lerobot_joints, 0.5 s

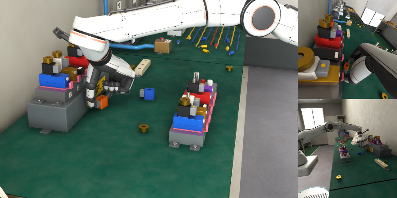R joints -26 62 39 -76 119 102, 774 169 32, 27 -9 -96, -32 -95 0, 30, tips 21 31 177, 22 103 178, 9 62 105, -14 57 94, -30 56 84. Torso joints 396. Base. Camera 350 1157 517, 24 -88 -41, -96 -27 2
{"j1.pos": -25.9, "j2.pos": 62.1, "j3.pos": 38.8, "j4.pos": -76.4, "j5.pos": 118.7, "j6.pos": 101.5, "grip.pos": 22, "thumb_x.pos": 21.4, "thumb_y.pos": 30.6, "thumb_z.pos": 176.6, "index_x.pos": 21.7, "index_y.pos": 102.6, "index_z.pos": 178.1, "middle_x.pos": 9.2, "middle_y.pos": 62.0, "middle_z.pos": 105.3, "ring_x.pos": -14.1, "ring_y.pos": 56.9, "ring_z.pos": 93.6, "little_x.pos": -30.3, "little_y.pos": 55.7, "little_z.pos": 84.4, "t1.pos": 395.9, "forward.pos": 0.0, "left.pos": 0.0, "turn_left.pos": 0.0}

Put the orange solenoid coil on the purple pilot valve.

{"j1.pos": -25.9, "j2.pos": 62.1, "j3.pos": 38.8, "j4.pos": -76.4, "j5.pos": 118.7, "j6.pos": 101.5, "grip.pos": 6, "thumb_x.pos": 22.5, "thumb_y.pos": 49.0, "thumb_z.pos": 172.8, "index_x.pos": 23.8, "index_y.pos": 82.7, "index_z.pos": 174.5, "middle_x.pos": 9.2, "middle_y.pos": 60.9, "middle_z.pos": 100.3, "ring_x.pos": -14.1, "ring_y.pos": 56.9, "ring_z.pos": 89.6, "little_x.pos": -29.3, "little_y.pos": 55.7, "little_z.pos": 80.4, "t1.pos": 395.9, "forward.pos": 0.1, "left.pos": 0.0, "turn_left.pos": 0.0}
